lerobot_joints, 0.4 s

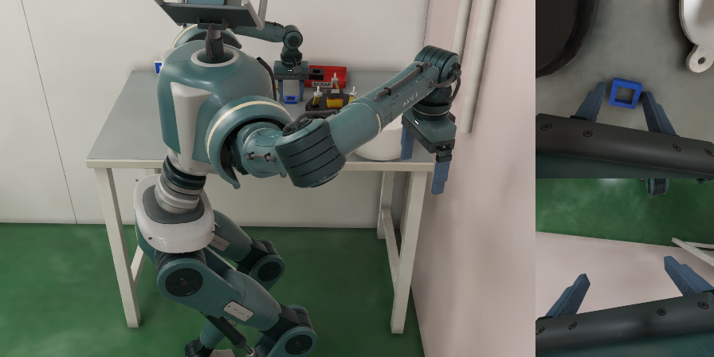R joints 3 118 17 113 123 -96 28, 331 -374 316, 0 0 -100, 0 100 0, 110. L joints 79 85 -98 91 88 -71 76, 377 526 16, 0 0 -100, -94 35 0, 54. Torso joints 298. Base. Camera -213 -1224 977, 23 79 -57, 96 -29 -2
{"right_j1.pos": 3.2, "right_j2.pos": 117.8, "right_j3.pos": 16.6, "right_j4.pos": 113.3, "right_j5.pos": 123.4, "right_j6.pos": -95.6, "right_j7.pos": 28.3, "right_grip.pos": 100, "left_j1.pos": 78.7, "left_j2.pos": 85.4, "left_j3.pos": -97.6, "left_j4.pos": 91.5, "left_j5.pos": 88.3, "left_j6.pos": -71.2, "left_j7.pos": 76.2, "left_grip.pos": 50, "t1.pos": 297.9, "forward.pos": 0.0, "left.pos": 0.0, "turn_left.pos": 0.0}

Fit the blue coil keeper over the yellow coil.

{"right_j1.pos": 3.2, "right_j2.pos": 117.8, "right_j3.pos": 16.6, "right_j4.pos": 113.3, "right_j5.pos": 123.4, "right_j6.pos": -95.6, "right_j7.pos": 28.3, "right_grip.pos": 100, "left_j1.pos": 78.7, "left_j2.pos": 85.4, "left_j3.pos": -97.6, "left_j4.pos": 91.5, "left_j5.pos": 88.3, "left_j6.pos": -71.3, "left_j7.pos": 76.2, "left_grip.pos": 28, "t1.pos": 297.9, "forward.pos": -0.2, "left.pos": -0.2, "turn_left.pos": 0.0}
